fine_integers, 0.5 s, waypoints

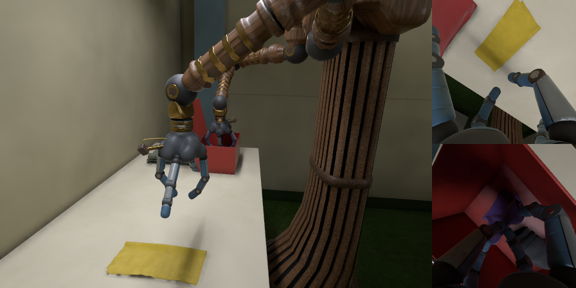R 472 -266 87, -2 -27 -96, 7 96 -27, 0, tips 0 -7 181, 58 0 179, 0 12 179, -57 0 179. L 521 588 199, 0 0 -100, 100 -7 0, 31, tips 0 25 179, 146 0 157, 0 -25 179, -146 0 158. Base. Camera 373 1265 534, 8 -96 -27, -100 -9 2
47201,-26563,8673,-1129,-31021,4280,0,0,-729,18118,5760,-11,17892,27,1189,17936,-5735,9,17856,52139,58800,19866,22962,21429,29,3066,0,2524,17863,14570,9,15738,-24,-2501,17860,-14608,1,15755,0,0,0

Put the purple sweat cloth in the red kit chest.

47459,-23444,6011,-1240,-31039,4045,0,0,1844,16359,5753,-11,17883,21,-2063,15635,-5728,9,17850,52143,58837,19844,22960,21428,22,3066,0,2534,17853,14596,10,15715,-24,-2492,17864,-14540,1,15776,3,2,2
